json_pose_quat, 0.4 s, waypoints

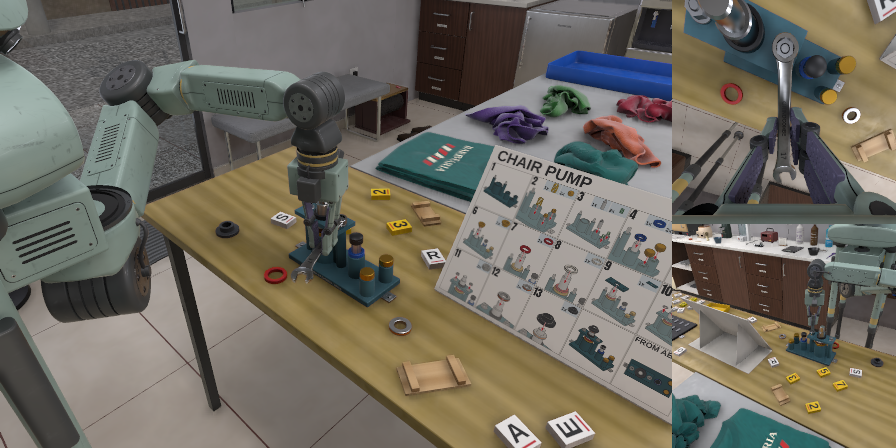R 558 -82 132, 1 1 -100, 39 -92 0, 16. Base. Camera 107 -588 598, 58 61 -54, 71 -70 -2
{"arm": {"position": [0.558, -0.082, 0.132], "rotation": [0.003, -0.980, -0.200, -0.007], "gripper": 0.016}, "base": [0.000, 0.000, 0.000]}

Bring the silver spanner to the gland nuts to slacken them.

{"arm": {"position": [0.566, -0.099, 0.132], "rotation": [-0.001, -0.953, -0.304, 0.002], "gripper": 0.009}}
